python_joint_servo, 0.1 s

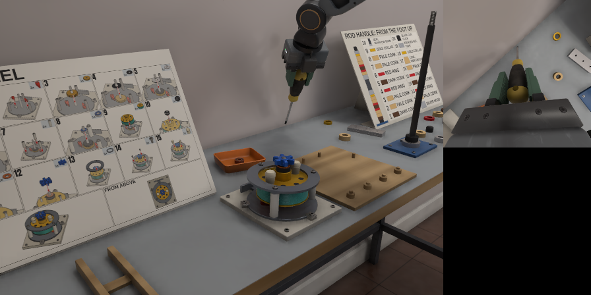R joints 1 39 81 -26 38 -128, 670 -57 912, 41 -28 -87, -57 -82 -1, 32. Torso joints 425. Base. Camera 57 778 1119, 68 -63 -36, -68 -73 -1
arm.servo_j([0.010, 0.673, 1.418, -0.458, 0.662, -2.236])
arm.gripper.move(0.032)
torso.move(0.425)
base.move(0.000, 0.000, 0.000)

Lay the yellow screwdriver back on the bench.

arm.servo_j([0.000, 0.662, 1.486, -0.423, 0.631, -2.272])
arm.gripper.move(0.027)
